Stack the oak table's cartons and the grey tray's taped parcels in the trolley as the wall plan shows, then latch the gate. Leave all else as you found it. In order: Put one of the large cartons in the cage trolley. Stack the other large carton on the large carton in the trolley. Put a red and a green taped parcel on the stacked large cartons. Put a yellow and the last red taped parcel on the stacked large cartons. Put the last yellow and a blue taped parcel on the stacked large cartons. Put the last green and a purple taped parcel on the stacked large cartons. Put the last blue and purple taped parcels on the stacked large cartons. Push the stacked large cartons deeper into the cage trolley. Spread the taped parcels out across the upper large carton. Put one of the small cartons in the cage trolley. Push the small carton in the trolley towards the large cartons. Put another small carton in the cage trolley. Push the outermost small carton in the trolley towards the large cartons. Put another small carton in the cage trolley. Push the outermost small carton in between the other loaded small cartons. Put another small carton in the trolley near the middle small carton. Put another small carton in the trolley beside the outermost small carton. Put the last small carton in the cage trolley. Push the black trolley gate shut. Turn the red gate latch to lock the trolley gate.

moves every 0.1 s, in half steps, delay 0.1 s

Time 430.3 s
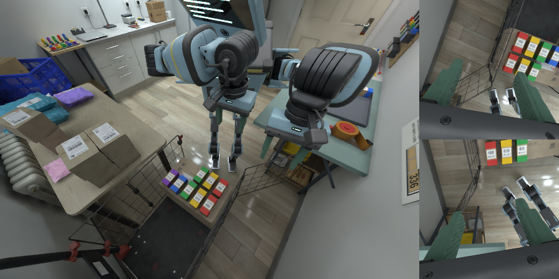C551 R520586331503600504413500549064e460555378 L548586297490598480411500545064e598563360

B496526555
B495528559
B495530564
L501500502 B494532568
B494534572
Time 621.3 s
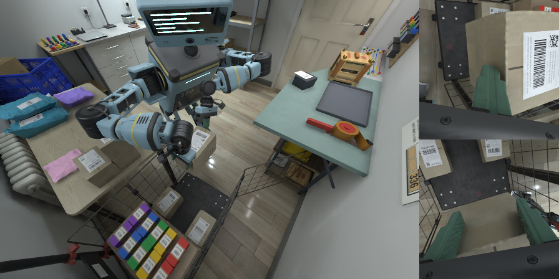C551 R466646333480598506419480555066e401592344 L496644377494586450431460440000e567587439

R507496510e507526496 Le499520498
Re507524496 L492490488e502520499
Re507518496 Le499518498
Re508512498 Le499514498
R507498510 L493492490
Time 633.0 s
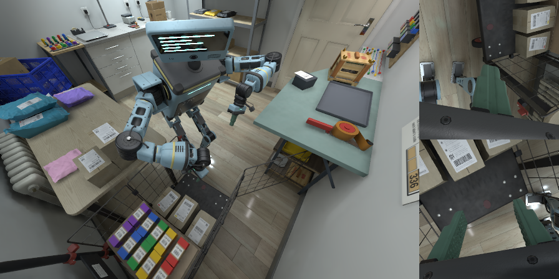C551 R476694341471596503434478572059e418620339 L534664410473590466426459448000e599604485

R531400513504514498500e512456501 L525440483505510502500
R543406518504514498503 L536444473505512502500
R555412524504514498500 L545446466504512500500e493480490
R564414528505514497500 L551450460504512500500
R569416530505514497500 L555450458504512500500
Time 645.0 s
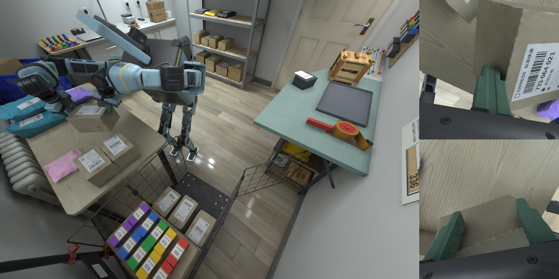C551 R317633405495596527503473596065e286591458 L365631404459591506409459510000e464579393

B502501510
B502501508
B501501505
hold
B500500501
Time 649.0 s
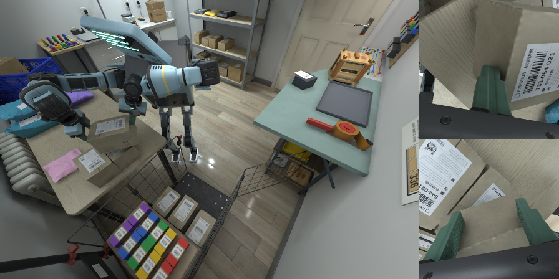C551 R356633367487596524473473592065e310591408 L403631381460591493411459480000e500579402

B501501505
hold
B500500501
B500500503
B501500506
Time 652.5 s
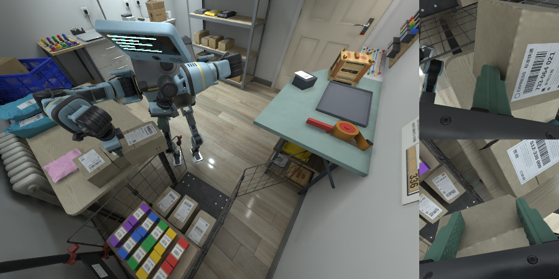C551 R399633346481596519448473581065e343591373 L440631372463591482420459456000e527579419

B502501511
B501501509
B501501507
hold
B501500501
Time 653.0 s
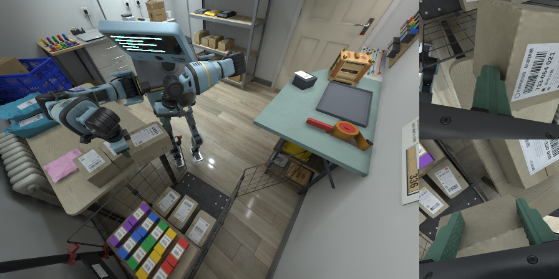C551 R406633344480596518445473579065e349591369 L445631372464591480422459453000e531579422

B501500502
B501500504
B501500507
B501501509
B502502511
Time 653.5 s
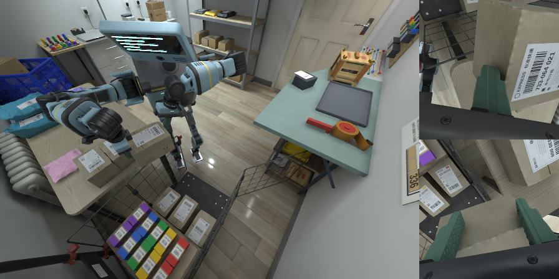C551 R408633343480596518444473578065e352592366 L447631372464591480422459452000e533579424

B503502513
B503501515
B503501516
B503502516
B503502516
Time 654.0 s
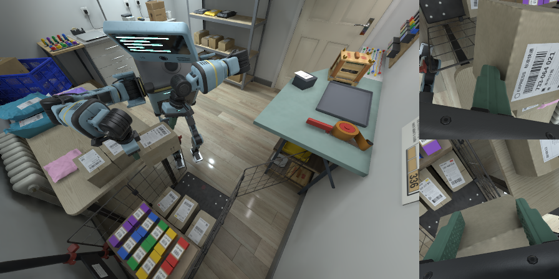C551 R416633341479596517440473575065e358592362 L454631372465591478425459448000e536579427

B503502516
B503502516
B503501514
B503501513
B502501511
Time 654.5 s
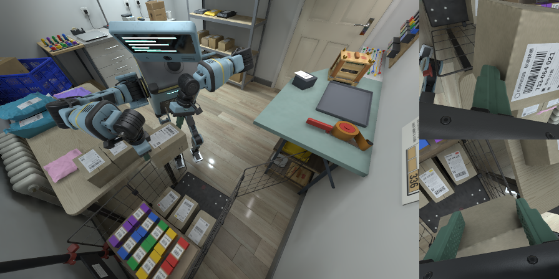C551 R427633339478596516436473572065e367592357 L462631372467591476428459444000e541579432

B501501509
B501501506
hold
B501500501
B501500502
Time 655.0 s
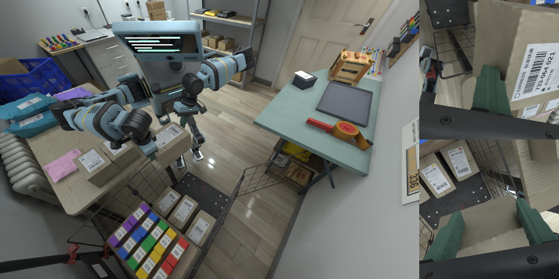C551 R432633338477596515434473570065e372591354 L466631373467591475430459442000e543579435

B501500505
B501501507
B502501510
B502501512
B502501514
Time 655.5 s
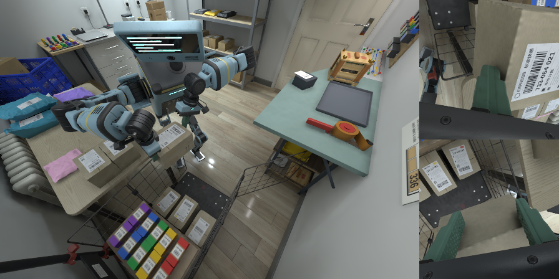C551 R435633338477596515432473568065e375592352 L469631373468591474431459440000e545579437

B503502515
B503502515
B503502516
B503502516
B504502516
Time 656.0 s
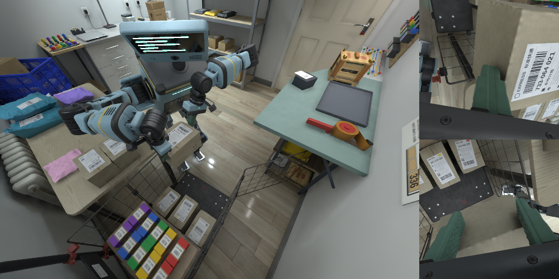C551 R445633337476596513428473564065e384592348 L477631374470591472435459436000e549579442

B503501515
B503501514
B502501512
B502501510
B502501508
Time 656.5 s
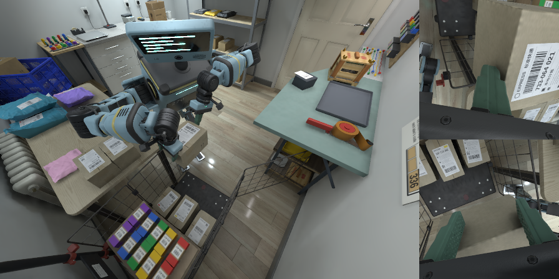C551 R455633337475596512425473560065e393591345 L484631375471591471438459433000e552579448

B501501506
hold
B500500502
B501500504
B502501508
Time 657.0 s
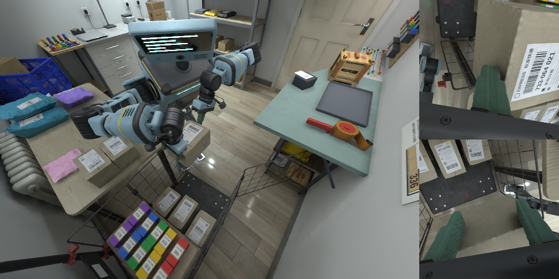C551 R458633337475596511424473559065e396591344 L487631376472591470439459432000e553579450

B502501512
B503502514
B503502515
B503501514
B502501512
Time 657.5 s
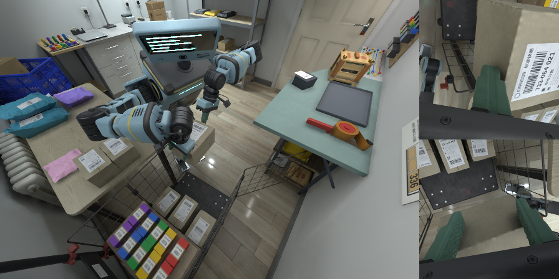C551 R466633337475596510421473555065e404592341 L493631378473591469443459429000e556579454

B502501509
B501501505
hold
hold
hold
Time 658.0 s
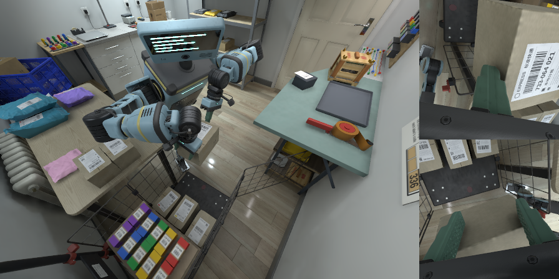C551 R471633338474596510420473553065e409592340 L497631379474591468445459428000e558579457

hold
hold
R505512509 L491508491
R503530510 L490528489
R503558510500502500500 L490554489
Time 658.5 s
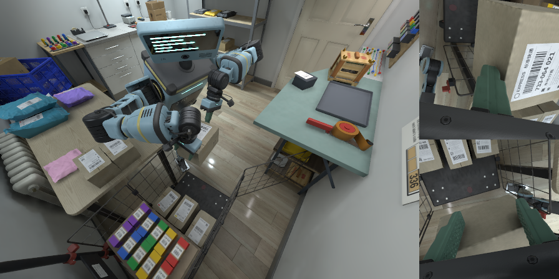C551 R470636338474596510420473553065e408593339 L496634379474591468445459427000e558580456

R503580510 L490574489
R503592510 L488584490495504503500
R503592510e501530493 L487584488e502536481
R503576510 L487568488e498528483
R503552510 L488546490e498520487
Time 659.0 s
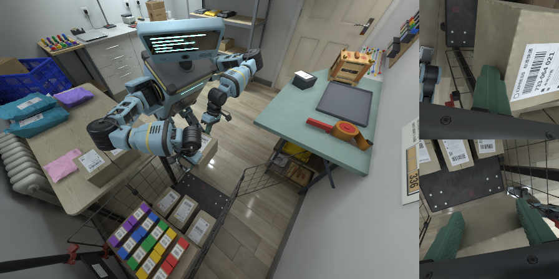C551 R469657338474596510420473554065e407600338 L496655378474591469444460428000e559588453

R505528511 L490520489
R507508510500502500500
R507500510
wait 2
R507498510e504502500 L490490489e499504498
R507496510e504508498 Le500508500
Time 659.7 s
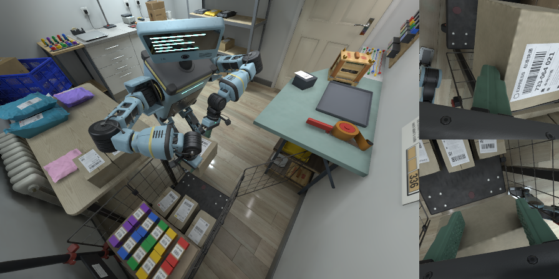C551 R469662338474596509420473554065e407603337 L496660378474592469444460428000e559590451

Re502514499 Le500512500
Re502516499 Le503516501
Re502520499 L492490488e503520501
Re504520498 Le503520501
Re504520498 Le503520501
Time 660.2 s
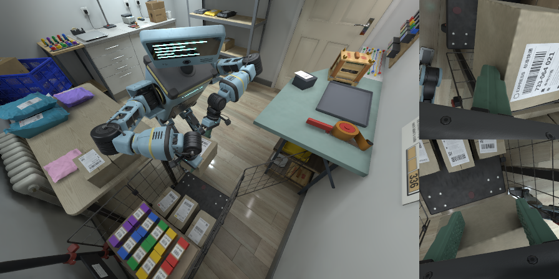C551 R469662338474596509420473554065e407607337 L496660378474592469444460428000e559594452

R506496508e504518498 L490490489e502518499
R507500510e504516498 L490492489e502516499
Re504508500 Le501512497
hold
hold
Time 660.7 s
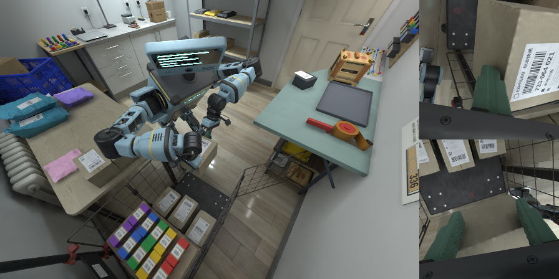C551 R469662338474596509420473554065e407612336 L496660378474592469444460428000e560598452

hold
hold
R507512510 L492508488
R508530512 L493526490
R507556514 L492550493494502505500
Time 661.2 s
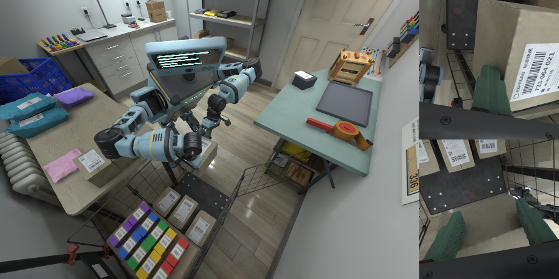C551 R469664338474596509420473554065e407612336 L496662378474592469444460428000e560599452

R508578516 L492570493e505532488
R511592517 L493584495492502506500e504538487
R512598519 L491588496e507544487
R510600520 L491590496492502506500e505552484
R510600520e512518496 L490592494e500552482
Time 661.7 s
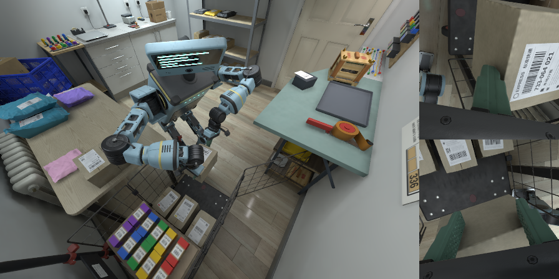C551 R470687340474596509420473554065e408621335 L496685380473591468444458428000e562608449

R510600520e525538496 L490592494492502506500e497556481
R512598519e528550497 L490590494
R512602519e526548498 L489592492491502505500
R513600516e534544501 L487590488
R510600515e530550502 L486592487491504505500
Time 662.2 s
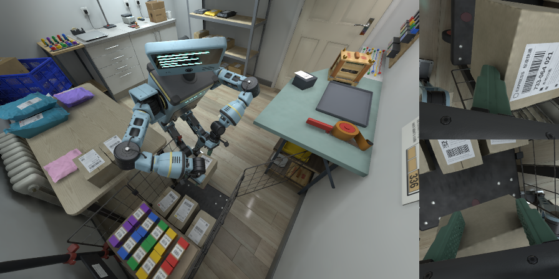C551 R471714341474596509420473554065e413631334 L497713381472590466445456429000e562623445

R511598512e531548504 L486590482
R512600514e535550507 L485590483
R512602514e537552510 L482590482
R512600514e538554512 L483588480491502505500
R512600514e538558517 L481588481
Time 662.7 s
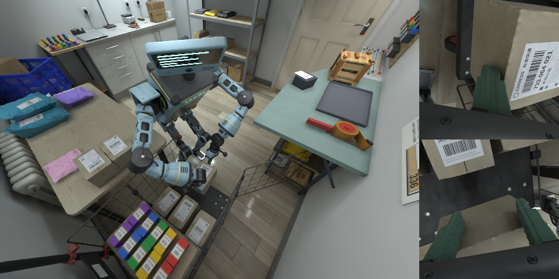C551 R471742341474596509420473554065e421645335 L497740381471590466444455430000e558643442

R514600515501500497500e540562520 L481588481e472598512
R514596515e540560525 L480586479e468596516
R514590520 L481580481491502505500e463588516
R514580520 L480568479e461574516
R517568520 L481556481e463562515
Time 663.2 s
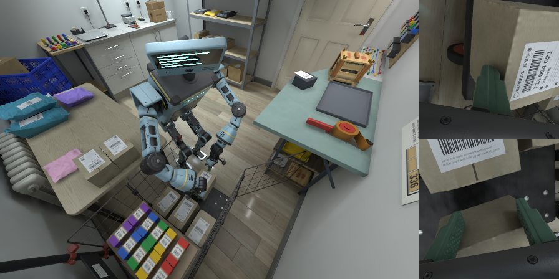C551 R471767340474596509420473554065e429660341 L497766381472589465444455430000e550666445

R517556520 L481542481e464552514
R517540520 L481526481
R517526520 L480512479
L480500479
R516504523 L479492481
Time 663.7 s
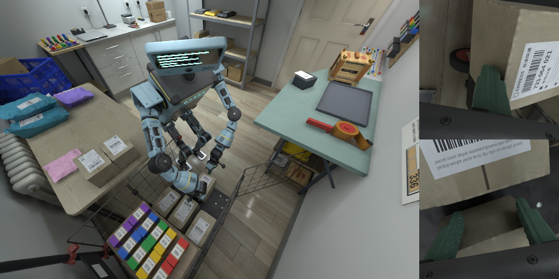C551 R471779339474596509420473554065e434669346 L497777380472589465444455430000e543677448

hold
hold
R515508517 L479494477
R512514514 L477500473
R508518512 L475504473
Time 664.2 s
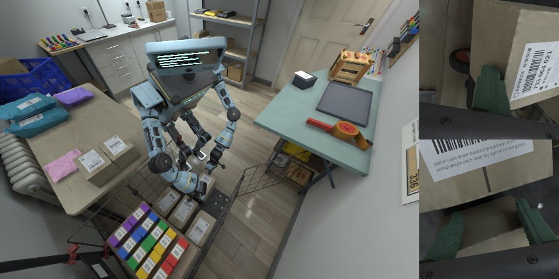C551 R471780339474596509420473554065e434670347 L497779380472589465444455430000e542678448

R507518510 L476504474e475520499
R508514512 L480502479e483522506
R511508512 L486500485e488516508
R511506512 L489498488
R510504511 L491498491
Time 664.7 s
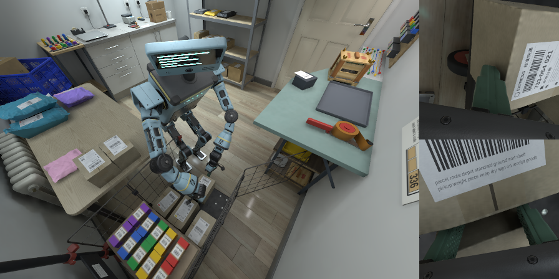C551 R469783337474596509420473554065e434673348 L496782379471589464444454431000e538682449

R506504508 L494500496
R504504503 L498500501
R502502499 L501500506
R498502496 L503500510
R498500496
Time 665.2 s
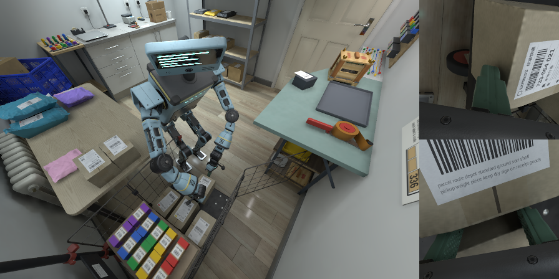C551 R470783337475596510420474554065e434674349 L496782380470588463445452432000e540683450

hold
hold
hold
R500480500
R497460499 L498500496
R497444499 L497500495
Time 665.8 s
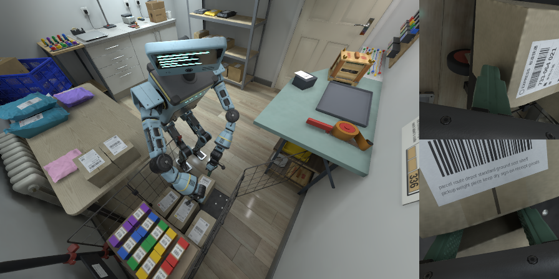C551 R469782337475596510420474554065e434672348 L496782380470588462445452432000e541683451

R498436501e477450469 L495500494
R497438499 L493500490
R498448501 L490498485
R500456500 L486498482
R502460499 L486500480
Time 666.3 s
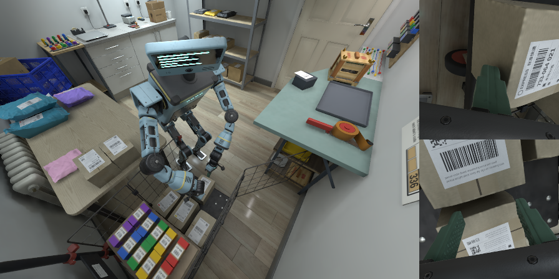C551 R469766337475596509420474554065e427661340 L495782378470588463445452432000e538683450

R500468500 L487500484
R500476500 L491500487
R500488500 L495500491
R500496500
R500500500
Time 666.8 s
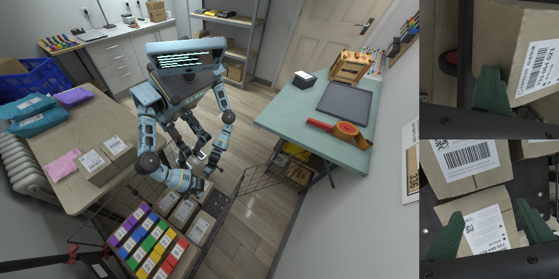C551 R469758336475596509420474554065e424656338 L492782375470588463445452432000e534684448

hold
L501500502
L503494505
R500496500 L506486508
R500480500 L510466511
R502462499e491474491 L511446512
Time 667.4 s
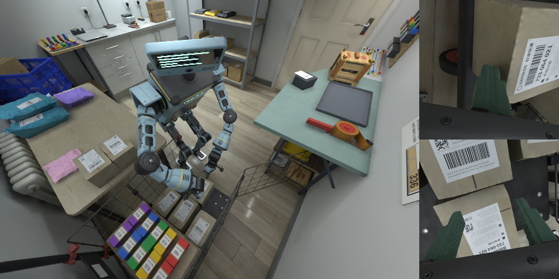C551 R469756337475596510420474554065e423655338 L493778376470587462445452432000e539681448

R502444499500502500500e487462488 L508426512499502498500
R504428498497504499500e480456488 L505412506
R505418497496504497500e469454489 L508402503499504498500
R508414498495506496500e470454490 L509398500498508496500
R510414497495508496500e471454492 L509398500497510495500
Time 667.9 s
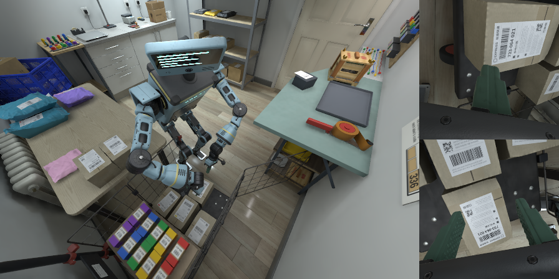C551 R470739336477597508421476557065e418646335 L495757377470588462442452434000e552669448

R510414497495508496500e475456495 L508396498496508493500
R509414495495508496500e476458497 L509396500496508493500
R512412496495508494500 L511396499497510495500
R512412496493508495500 L511396499499510494500
R509414495493510495500 L510396497497508495500e520420499
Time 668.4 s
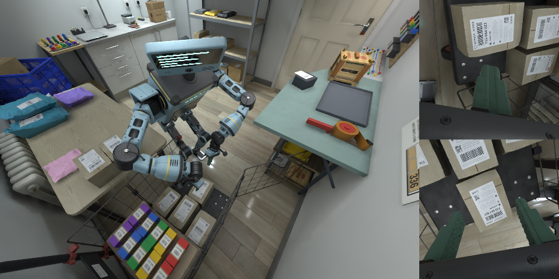C551 R472715335483598504425484564065e411634334 L498727377472588461434453441000e562650448

R510414497495510494500 L510396497496510493500
R510414497495508496500e486462503 L510396497496510493500
R511412495494508496500e488458504 L510396497497508495500
R512414496493508495500e493464504 L510396497497508495500
R512414496495508494500e493468504 L512398496496510493500
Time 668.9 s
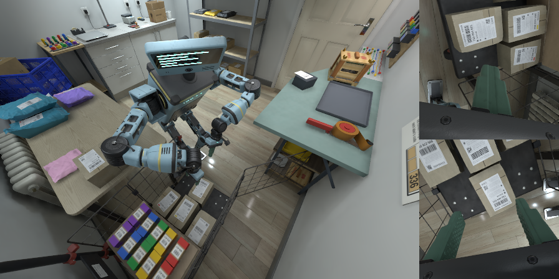C551 R475691334488599499430492571065e406624335 L500698377474588460427456448000e566629449

R512416496495508496500e496468505 L515400494496510493500e502466508
R520420494493510495500 L527406491497510495500e508452520
R529430492493508495497 L543418487497508495500
R540436491495508494500 L561426475496508493500
R548444489495510494500 L575440471496510493500
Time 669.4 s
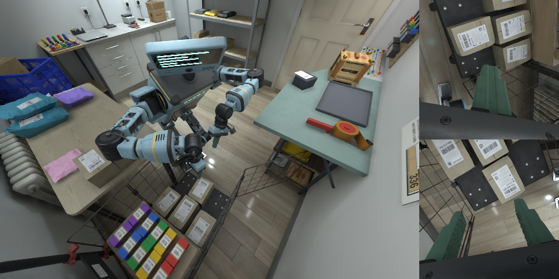C551 R480669333493600494435500576062e406615336 L508672374477589460420459457000e569614454

R553450489493510495500 L582444467497510495500
R554450488493508495496 L585442468497508495500
R554448486492508493500 L585442468496508493500
R552450487493508495500e546470510 L582444467496510493500
R550450488495508494500e545466513 L582446467496510493500
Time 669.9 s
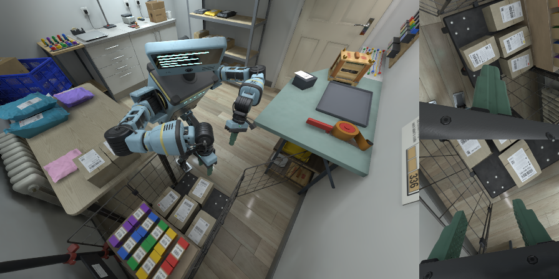C551 R495655330498599488443509581058e418609337 L531656366478589459414463465000e572611459

R552448487494510492496e543470514 L582446467496508493500
R548452489492508493500e545478513 L578446469496508493500
R545456491493506495500 L573450472496508493500
R534468492495506496500 L554464479497506495500
R521478494496504497500 L534476487496504497500
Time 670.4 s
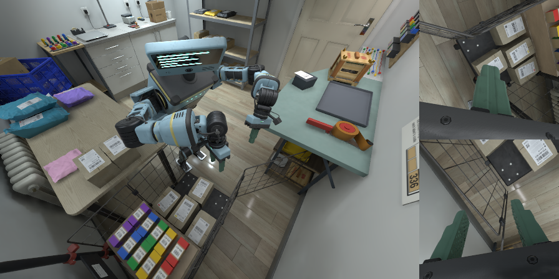C551 R508641327503598483450516585054e430601341 L552642358480589458409467474000e569609456

R510490497 L514490493
L505498497499500498500
hold
L500500500
hold
hold
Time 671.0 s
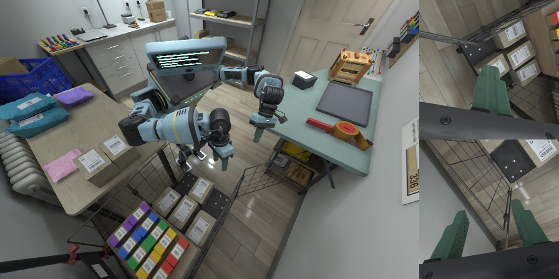C551 R510639327503598481451518585054e433600342 L555640357481588458409468475000e567608455

B500500498
B500500492
B500501484
B500502476
B499502468
B499502460
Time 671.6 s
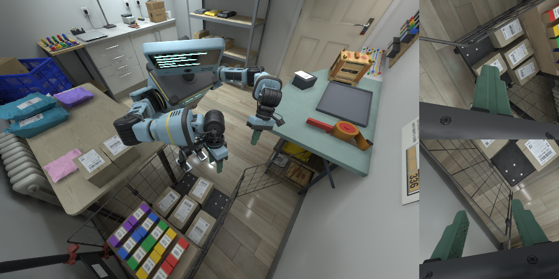C551 R503640324502598481455518587054e427600343 L550640352479588458408468479000e566608449

B500502453
B500503446
B499503441
B499503435
B500504431
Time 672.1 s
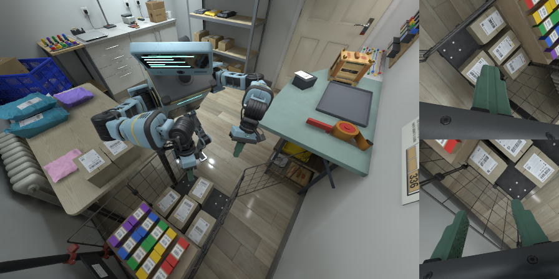C551 R474640317499598481472518594054e402600349 L525640335471588463405468497000e560608428

B500504427
B499504423
B499504420
B499504419
B499504420
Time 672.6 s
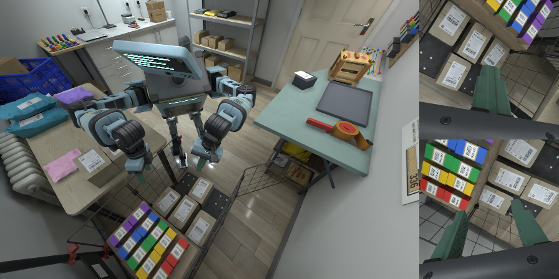C551 R428640316494598482500518598054e369600368 L483640320462588473408468524000e542608399

B500504419
B500505420
B499505422
B499504426
B500503429
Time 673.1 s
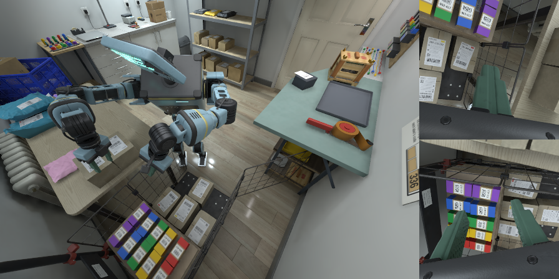C551 R382640330488598485530518594054e341600398 L434640317456589486420468551000e515608374

B500503433
B499503439
B499503444
B499503451
B500502458
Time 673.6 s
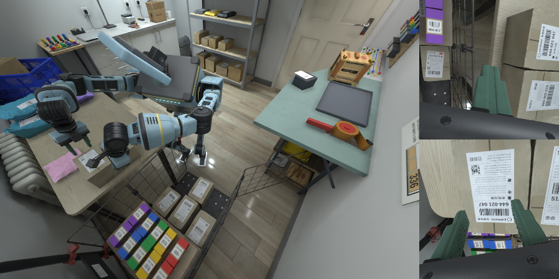C551 R348640352485598488552518584054e325600427 L396640326454589497435468569000e488608361

B500502465
B500502473
B500501481
B500500489
hold
